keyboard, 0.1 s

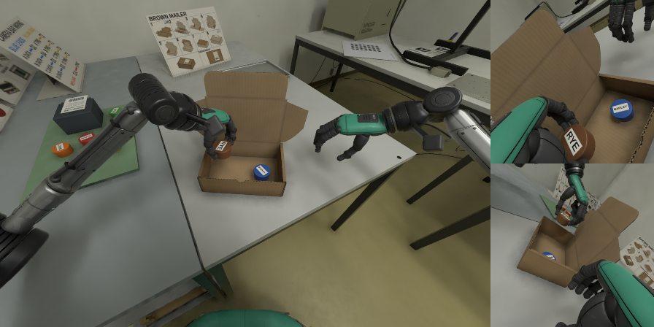R 234 355 352, -24 97 7, -91 -25 32, 50, tips 15 14 124, 21 79 125, 4 80 125, -13 80 122, -27 82 109. L -61 332 349, 5 100 6, -54 8 -84, 45, tips 15 -15 124, 24 -75 125, 7 -75 125, -10 -43 56, -22 -42 51. Base. Head 0 34. Camera 1185, 0 75 66, 100 0 0

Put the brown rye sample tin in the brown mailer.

R> x1 L> d24 f1 w1 x15 thumb 0 -3 0 index 0 1 0
